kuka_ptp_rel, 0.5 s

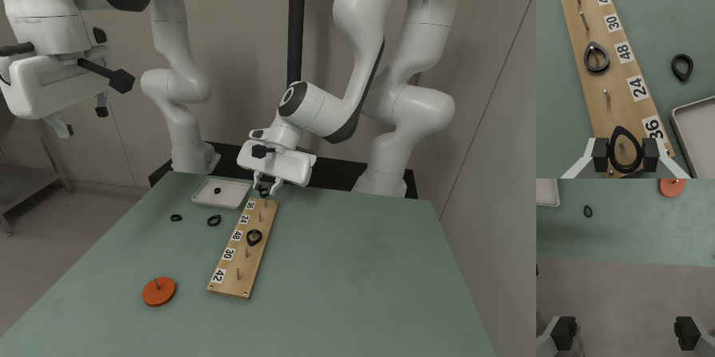R joints 2 -7 15 114 2 72 97, 557 -199 1154, 0 0 -100, 99 15 0, 80. L joints 26 -10 22 158 -108 22 -43, 345 55 921, 69 -16 -71, -23 -97 0, 26. Camera 903 252 1327, -80 -27 -54, -31 95 -1

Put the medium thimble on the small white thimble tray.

L: PTP_REL {A1 3.47, A2 6.66, A3 4.21, A4 -7.53, A5 0.44, A6 0.26, A7 -3.70}
L: GRIP(0.5)
